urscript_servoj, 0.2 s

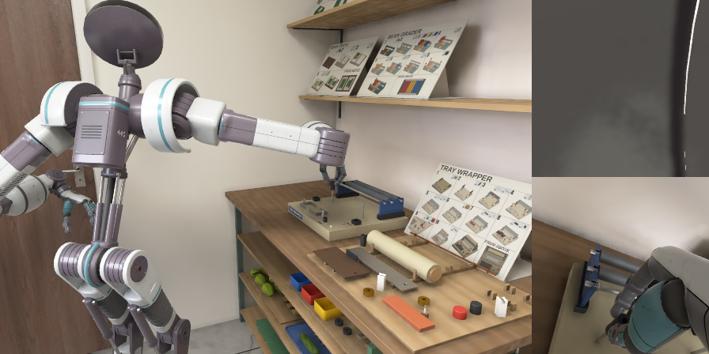R joints 56 75 -41 105 37 -92 97, 639 -627 961, 4 -4 -100, 31 -95 5, 9, tips 21 43 153, 30 72 155, 6 72 154. L joints -25 31 34 130 98 -102 -63, 154 340 844, -36 -28 -89, -25 95 -19, 93, tips 21 -1 153, 30 -115 154, 6 -115 154. Torso joints 496. Base. Camera -1045 -809 1397, 93 27 -24, 28 -96 -2
servoj([0.9741, 1.3108, -0.7184, 1.8363, 0.6531, -1.6016, 1.6952]) # right
rq_move(236) # right
set_thumb([0.021, 0.043, 0.153]) # right
set_index([0.030, 0.072, 0.155]) # right
set_middle([0.006, 0.072, 0.154]) # right
servoj([-0.4425, 0.5330, 0.5903, 2.2686, 1.7063, -1.7874, -1.0962]) # left
rq_move(56) # left
set_thumb([0.021, -0.001, 0.153]) # left
set_index([0.030, -0.115, 0.154]) # left
set_middle([0.006, -0.115, 0.154]) # left
set_torso([0.496])
set_base([0.000, 0.000, 0.0000])

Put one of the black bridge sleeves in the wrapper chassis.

servoj([0.9669, 1.3073, -0.7208, 1.8321, 0.6469, -1.5940, 1.6995]) # right
rq_move(255) # right
set_thumb([0.025, 0.054, 0.150]) # right
set_index([0.029, 0.065, 0.153]) # right
set_middle([0.006, 0.068, 0.153]) # right
set_thumb([0.022, -0.002, 0.153]) # left
set_base([0.000, 0.000, 0.0001])
